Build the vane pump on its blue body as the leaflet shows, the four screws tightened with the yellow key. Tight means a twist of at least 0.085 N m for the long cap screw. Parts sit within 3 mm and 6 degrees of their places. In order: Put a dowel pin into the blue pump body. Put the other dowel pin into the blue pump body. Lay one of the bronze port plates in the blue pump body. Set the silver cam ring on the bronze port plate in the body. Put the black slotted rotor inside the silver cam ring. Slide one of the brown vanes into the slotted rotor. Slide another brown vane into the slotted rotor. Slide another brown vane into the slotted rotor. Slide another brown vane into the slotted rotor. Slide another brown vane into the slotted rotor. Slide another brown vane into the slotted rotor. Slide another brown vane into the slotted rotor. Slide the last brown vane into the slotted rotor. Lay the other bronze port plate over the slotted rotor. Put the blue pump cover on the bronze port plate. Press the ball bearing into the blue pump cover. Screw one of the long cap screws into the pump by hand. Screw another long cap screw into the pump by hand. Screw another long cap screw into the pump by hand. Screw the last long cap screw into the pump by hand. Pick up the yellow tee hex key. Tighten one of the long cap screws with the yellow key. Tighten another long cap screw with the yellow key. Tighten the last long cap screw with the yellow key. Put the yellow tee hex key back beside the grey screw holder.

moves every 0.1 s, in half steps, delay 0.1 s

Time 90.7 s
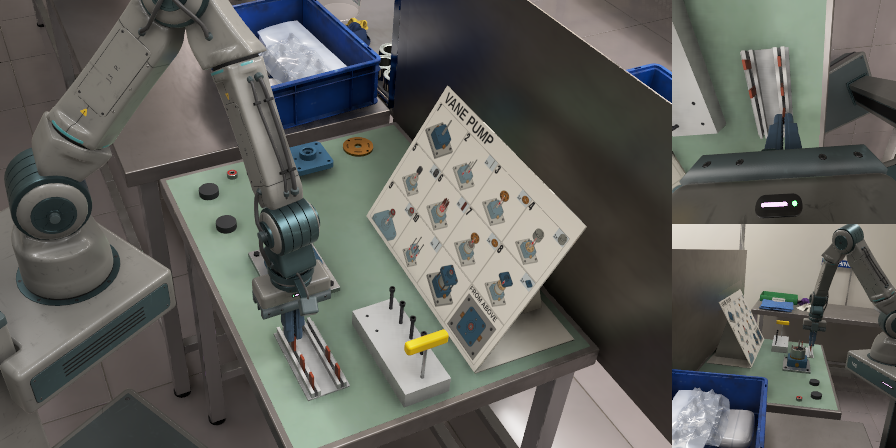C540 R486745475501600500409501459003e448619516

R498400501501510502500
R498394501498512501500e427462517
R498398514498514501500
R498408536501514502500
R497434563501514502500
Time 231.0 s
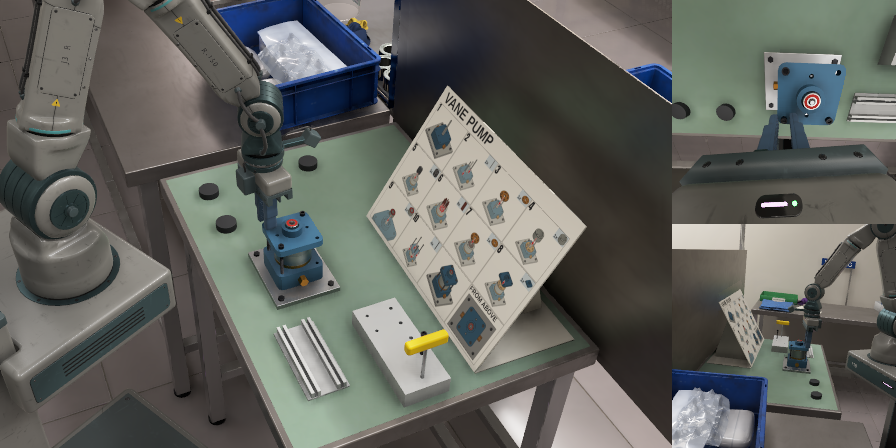C540 R474734528501600501561500421016e419606519

R500500500500378500500
R499500498500378500500e504498489
R500500500500376500500
R498500501499376498500
R502498499499378498500
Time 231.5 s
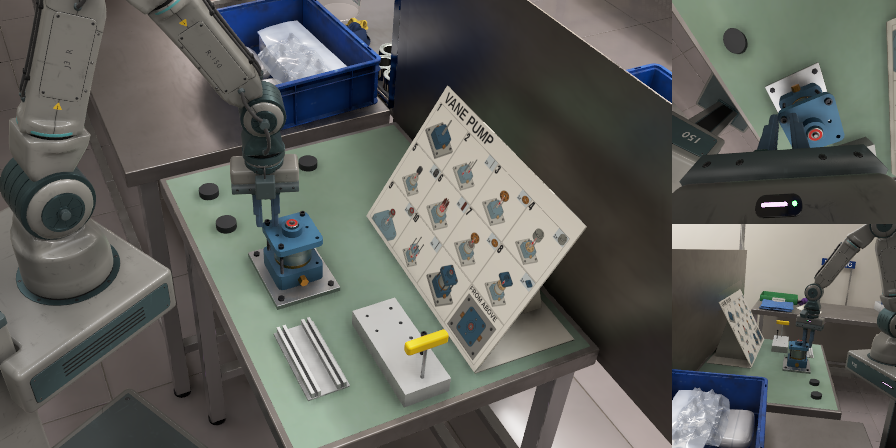C540 R473734528501600500595499532016e421606514

R502500499500378500500
R500500500500378500500
R500500500500378500500
R500500500500386500500
R500500500500428500500
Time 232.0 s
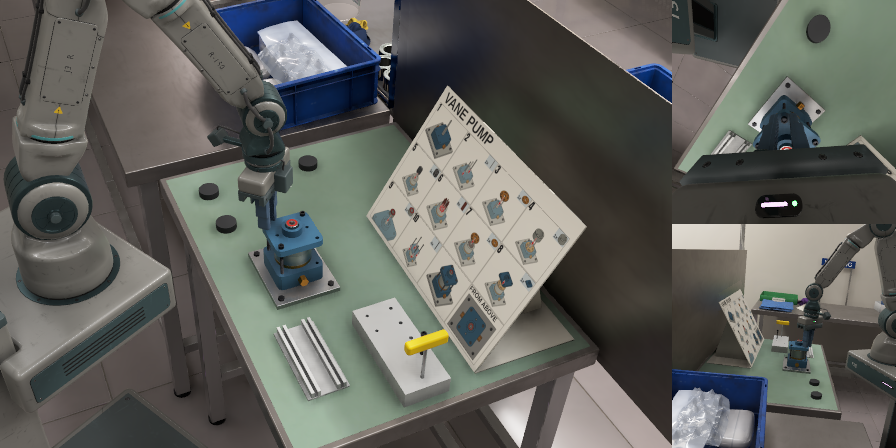C540 R474734528501600500513500599016e423606510

R500500500500472500500
hold
hold
R500500500500550500492
R500500500500600500500
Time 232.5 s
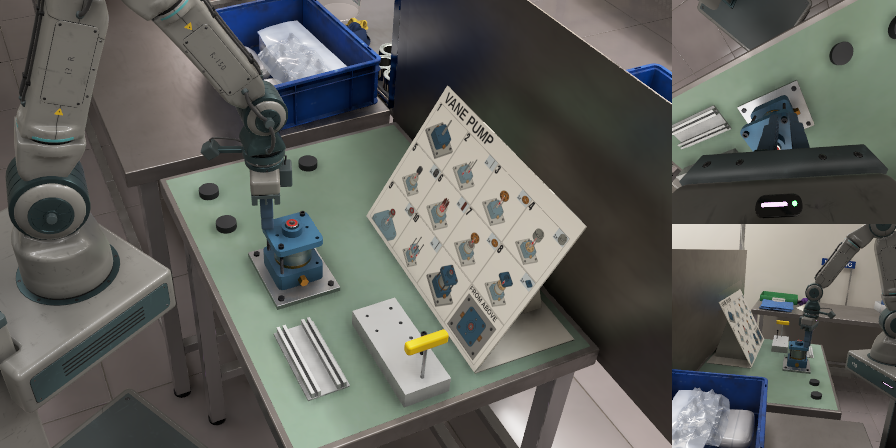C540 R474734528501600500495500600016e423605510

R499500498500622500500
R499500498500624500500
R500500500500622500497
R500500500500622500500
R500500500500622500500
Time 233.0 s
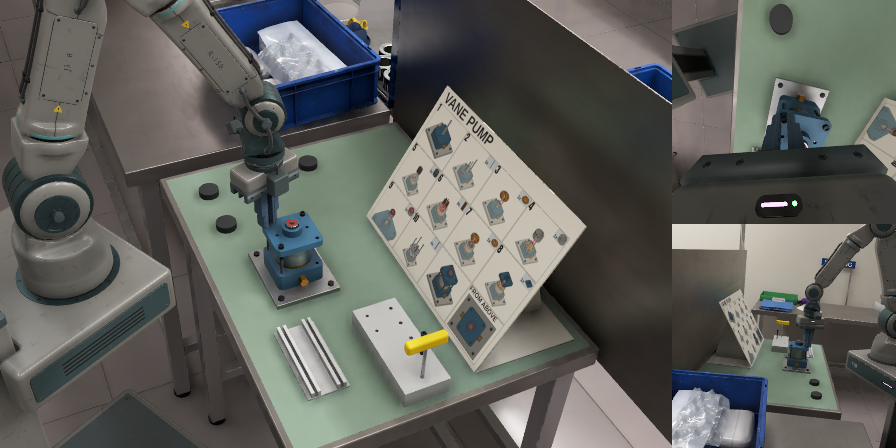C540 R474734528501600500580499559008e422606513

R500500500500624500500e493502523
R500500500501624502500
R500500500500622500500
R500500500500622500500
R500500500500622500500
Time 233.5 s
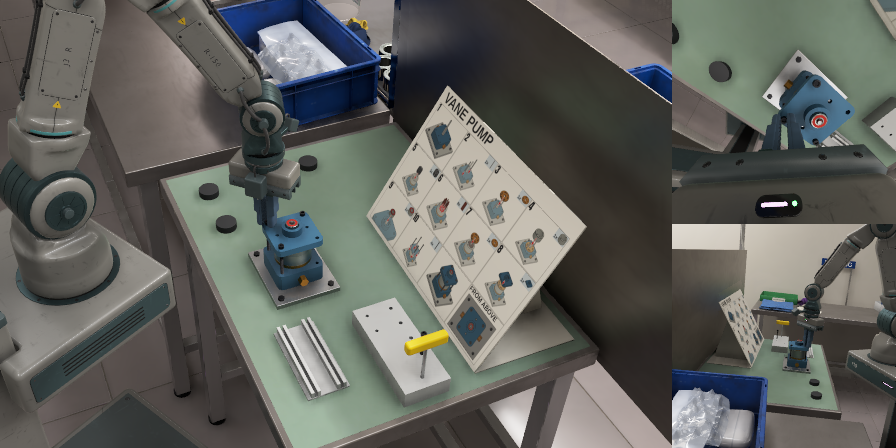C540 R474734528501600500583499444008e420606519

R500500500500622500500
R500500500500622500500e491506528
R500500500502624499500
R500500500502624499500
R500500500500622500500
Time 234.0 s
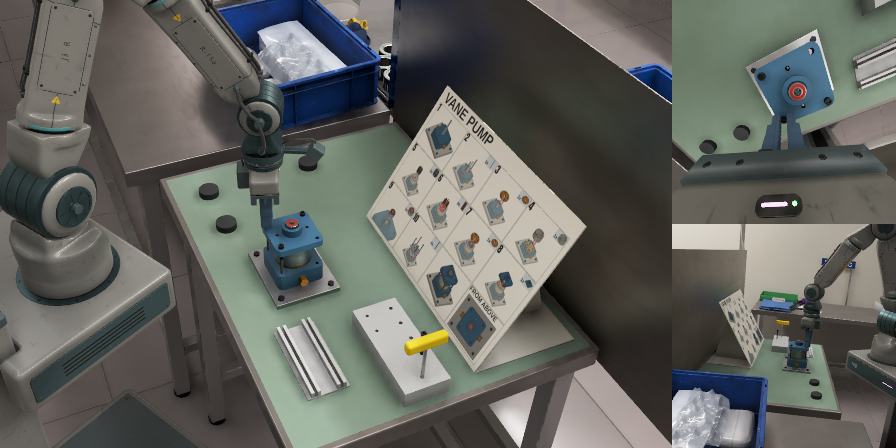C540 R473734528501600500485500401008e417607525

R500500500501622502500
R500500500501622502500e490512542
R500500500500622500500
R500500500500622500500
R500500500500622500500
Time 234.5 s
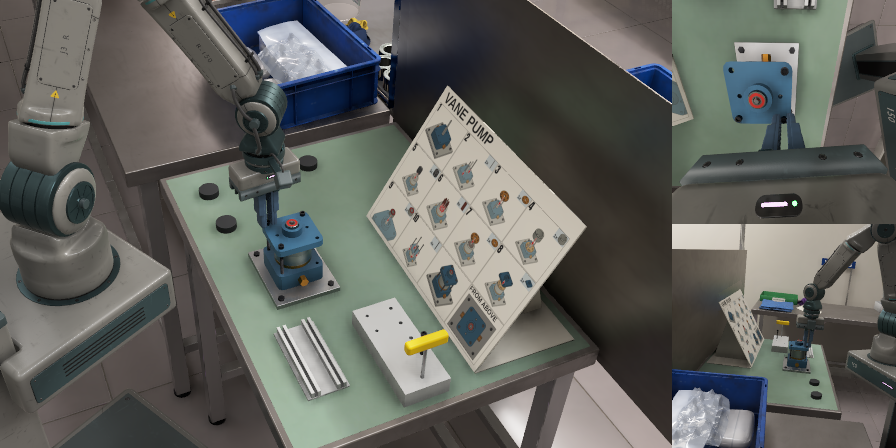C540 R473734528501600500404501471008e415611536

R500500500500622500500e485524561
R500500500500622500500
R500500500500622500500
R500500500500614500500
R500500500500572500500
